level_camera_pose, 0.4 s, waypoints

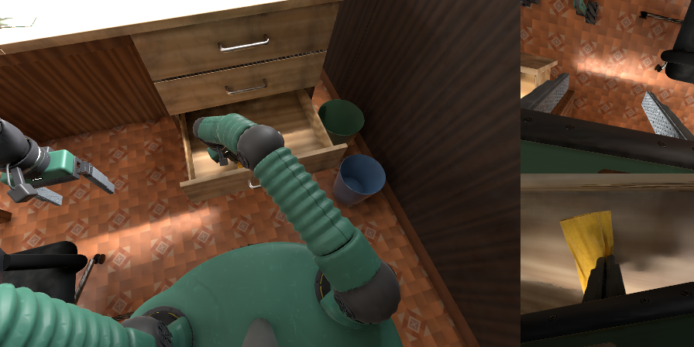R -94 836 488, 27 95 15, -82 31 -47, 2. L -424 539 219, 0 100 0, -97 0 -25, 110. Base. Head -14 63. Camera 1313, 0 89 45, 100 0 0
R477709372527595515418531453002 L394635305500600500403500475110 B500500500 E500500

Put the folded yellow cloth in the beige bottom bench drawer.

R475709371527595515416531455002 B501500500 E499500
